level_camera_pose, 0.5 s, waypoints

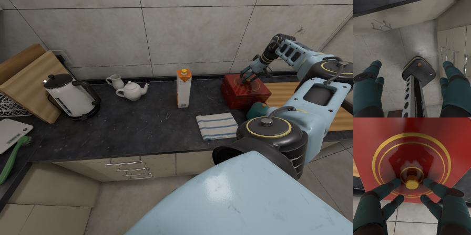R 420 407 624, -12 95 31, -95 -2 -31, 41, tips 19 -29 131, 19 28 131, -19 24 130, -19 -24 130. L -464 360 -155, 0 100 0, 14 0 99, 112, tips 19 66 131, 19 -66 131, -19 -66 131, -19 66 131. Base. Head -40 52. Camera 1300, 0 78 62, 100 0 0
R605602406488595531405498469041t500500500i500500500m500500500r500500500 L384590211500600500514500599112t500500500i500500500m500500500r500500500 B500500500 E500500

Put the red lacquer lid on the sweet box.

R605596406490594531405500469040i500501500m500503500r500497501
